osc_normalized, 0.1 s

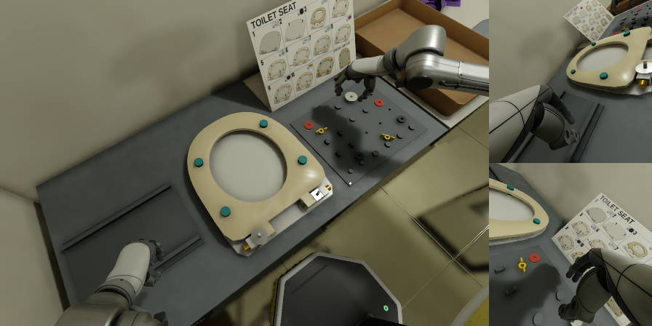R 581 -349 90, 0 0 -100, 92 39 0, 51, tips 13 17 134, 26 84 135, 7 84 135, -11 44 71. L 463 383 106, 0 0 -100, -87 50 0, 5, tips 16 -35 135, 17 -65 135, 7 -47 81, -11 -43 71. Base. Camera 295 226 711, 40 -22 -89, -56 -83 -4

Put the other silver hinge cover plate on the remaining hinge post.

[0.051, -0.128, -0.023, 0.005, -0.007, -0.028, 0.01, 0.000, 0.000, 0.000, 0.000, 0.000, 0.000, 0.000, 0.000, 0.000, 0.000, 0.000, 0.000, 0.001, -0.002, 0.001, 0.000, 0.000, 0.000, 0.91, 0.000, 0.000, 0.000, 0.000, 0.000, 0.000, 0.000, 0.000, 0.000, 0.000, 0.000, 0.000, 0.000, 0.000, 0.000]
